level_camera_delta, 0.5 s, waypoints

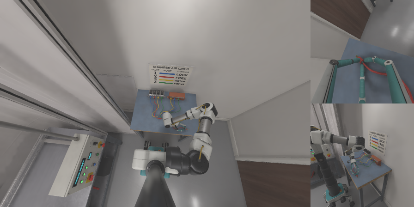R 314 1135 263, 71 67 -20, -64 74 18, 15, tips 0 -14 200, 12 7 199, -12 7 200. Base. Camera 1151, 0 89 45, 100 0 0

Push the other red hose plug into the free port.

R500500500500500500485t500500500i492497498m513496497 B500500500
